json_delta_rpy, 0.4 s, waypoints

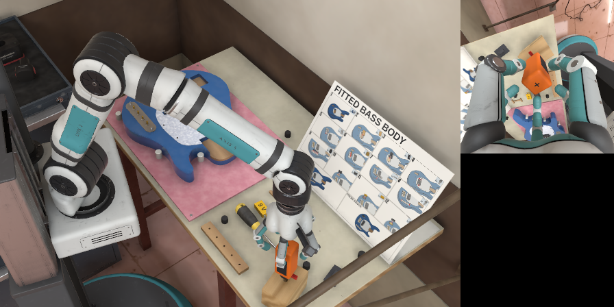R 464 -297 215, 0 1 -100, -59 80 1, 72, tips 0 -44 147, 41 -14 147, 25 35 146, -26 36 147, -43 -14 146. Base. Camera 119 -972 1354, 21 64 -74, 94 -33 -2

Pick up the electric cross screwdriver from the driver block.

{"arm": {"position": {"x": 0.6, "y": -0.5, "z": -69.2}, "rotation": {"roll": -0.6, "pitch": -0.2, "yaw": 0.0}, "grip": 0.36, "thumb": {"thumb_x": 0.0, "thumb_y": 8.3, "thumb_z": 0.0}, "index": {"index_x": -7.9, "index_y": 2.2, "index_z": 0.0}, "middle": {"middle_x": -3.6, "middle_y": -6.3, "middle_z": 0.0}, "ring": {"ring_x": 4.7, "ring_y": -6.4, "ring_z": 0.0}, "little": {"little_x": 6.9, "little_y": 2.5, "little_z": 0.0}}}
